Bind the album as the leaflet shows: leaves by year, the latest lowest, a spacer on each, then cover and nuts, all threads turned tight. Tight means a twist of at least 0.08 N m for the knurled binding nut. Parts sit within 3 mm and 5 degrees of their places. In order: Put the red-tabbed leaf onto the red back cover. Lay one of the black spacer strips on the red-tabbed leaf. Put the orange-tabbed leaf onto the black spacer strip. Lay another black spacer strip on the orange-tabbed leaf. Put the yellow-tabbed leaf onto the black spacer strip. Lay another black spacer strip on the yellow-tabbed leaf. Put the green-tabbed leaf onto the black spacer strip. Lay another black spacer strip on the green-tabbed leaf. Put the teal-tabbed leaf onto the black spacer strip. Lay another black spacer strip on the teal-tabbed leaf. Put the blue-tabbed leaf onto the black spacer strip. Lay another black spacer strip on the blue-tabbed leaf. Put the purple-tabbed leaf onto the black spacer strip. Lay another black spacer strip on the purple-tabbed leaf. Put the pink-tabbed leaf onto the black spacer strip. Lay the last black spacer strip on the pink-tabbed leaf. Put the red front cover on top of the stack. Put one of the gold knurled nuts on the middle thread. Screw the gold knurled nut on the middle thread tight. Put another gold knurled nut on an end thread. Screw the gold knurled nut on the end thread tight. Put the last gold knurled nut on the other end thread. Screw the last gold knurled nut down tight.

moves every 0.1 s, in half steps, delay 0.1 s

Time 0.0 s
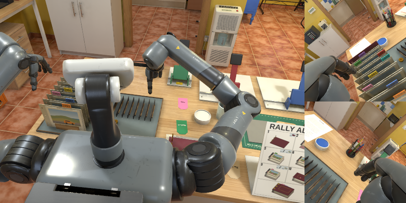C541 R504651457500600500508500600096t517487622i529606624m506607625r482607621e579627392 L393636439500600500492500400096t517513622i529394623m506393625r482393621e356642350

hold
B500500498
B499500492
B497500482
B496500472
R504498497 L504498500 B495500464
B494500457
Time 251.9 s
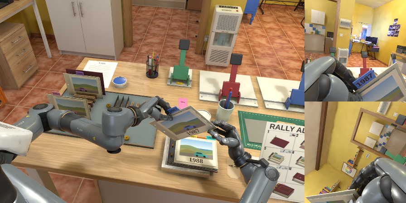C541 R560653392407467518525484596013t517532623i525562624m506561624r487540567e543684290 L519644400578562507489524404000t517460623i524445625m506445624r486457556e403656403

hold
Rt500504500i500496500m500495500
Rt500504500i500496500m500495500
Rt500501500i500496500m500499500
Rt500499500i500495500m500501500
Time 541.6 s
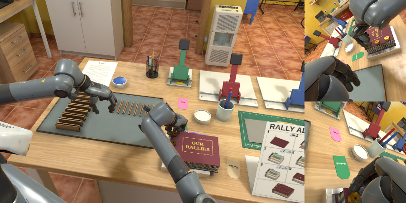C541 R530693424500600500572500569019t515529623i525563624m506568626r487540559e541665322 L455661422500600500407500464037t516480623i526426625m506427624r487460566e348634391

Rt501496500i501507500m500503499r500500504
R500500500r500500505
Ri500503501m500501500r500500505
Rt501499501r500500504
Rm500499500
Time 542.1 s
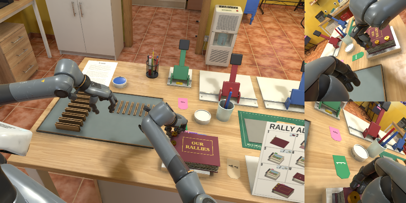C541 R530693424500600499572500569029t516525623i526570624m506571625r487540564e541665322 L455661422500600500407500464037t516480623i526426625m506427624r487460566e348634391

hold
hold
R500494500500498500500
R500488500500494500500r500500501
R501476498500494500500
R501464494500494500500
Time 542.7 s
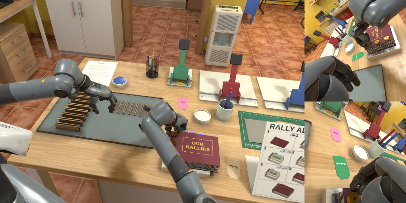C541 R530692424500600499571500571029t517524624i526570625m506570625r487540566e541665321 L455661422500600500407500464037t516480623i526426625m506427624r487460566e348634391

R504448484500492500500
R507440472500488500500t500498500i500502500m500502500
R514442451500484500500t500497500i500503500m500503500e536480460
R523450429500482500500
R527460413500484500500
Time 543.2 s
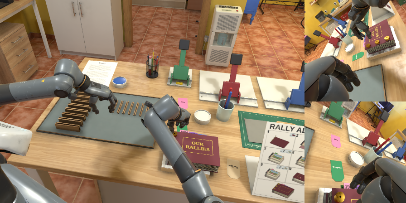C541 R532679417500600500563500577033t517522624i526572625m506572625r487540567e547661317 L455661422500600500407500464037t516480623i526426625m506427624r487460566e348634391

R527470408497488501500
R526476410497492501500
R524482418499494502500
R519488438
R512492459497498501500
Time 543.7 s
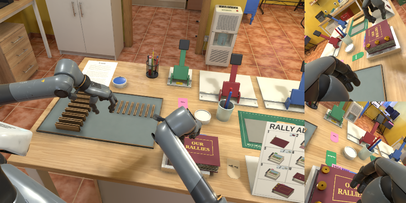C541 R539671394500600501555499584035t517521624i526573625m506573625r487540567e556660295 L455661422500600500407500464037t516480623i526426625m506427624r487460566e348634391

R506496480
hold
hold
hold
hold
